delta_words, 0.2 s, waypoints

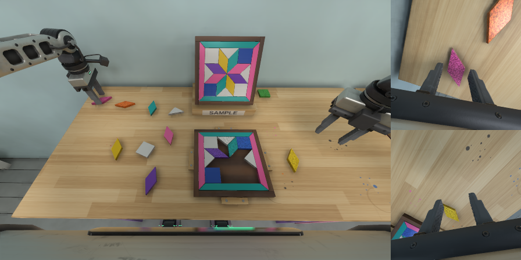R 380 330 217, 0 100 -1, 78 0 -63, 47. L -393 397 444, 0 100 0, 18 0 -98, 47. Base. Head 0 55. Camera 1282, 0 82 57, 100 0 0

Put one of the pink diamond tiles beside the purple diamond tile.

R right 0 L down 6 tipaway 0 B500500500
